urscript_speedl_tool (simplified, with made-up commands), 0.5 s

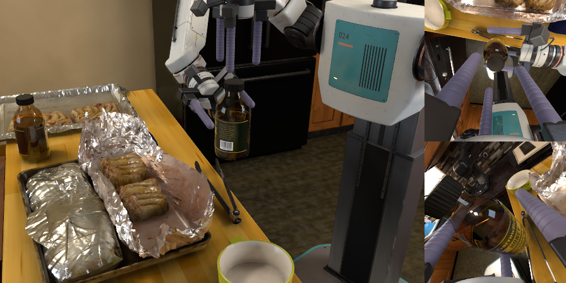R 47 418 931, 46 29 -84, -84 -15 -52, 100. L 51 283 947, 0 100 0, -69 0 72, 75. Camera 614, 0 45 89, 100 -1 0

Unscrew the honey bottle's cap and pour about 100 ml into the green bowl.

right: speedl(in_tool([0.000, 0.000, 0.000, 0.00, 0.00, 0.00]), a=5)
right: rq_move(57)
left: speedl(in_tool([-0.002, -0.001, 0.055, 0.00, 0.00, 0.00]), a=5)
left: rq_move(119)
